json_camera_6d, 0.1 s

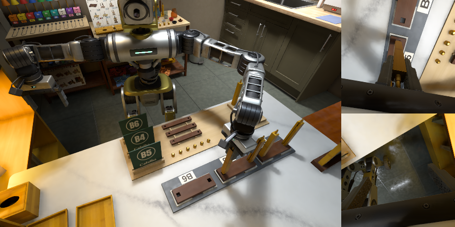R -489 -36 720, 1 71 71, -99 12 -10, 110. L 224 149 655, 1 71 71, -41 -64 65, 20. Base. Camera 1512, -1 -71 -71
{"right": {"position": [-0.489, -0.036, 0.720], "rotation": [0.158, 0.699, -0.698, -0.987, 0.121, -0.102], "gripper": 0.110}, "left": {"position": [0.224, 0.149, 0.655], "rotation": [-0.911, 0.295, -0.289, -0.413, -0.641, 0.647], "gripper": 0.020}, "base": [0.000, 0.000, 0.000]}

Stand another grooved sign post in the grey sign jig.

{"right": {"position": [-0.489, -0.036, 0.720], "rotation": [0.158, 0.699, -0.698, -0.987, 0.121, -0.102], "gripper": 0.110}, "left": {"position": [0.223, 0.152, 0.657], "rotation": [-0.911, 0.295, -0.289, -0.413, -0.641, 0.647], "gripper": 0.000}, "base": [0.000, 0.000, 0.000]}
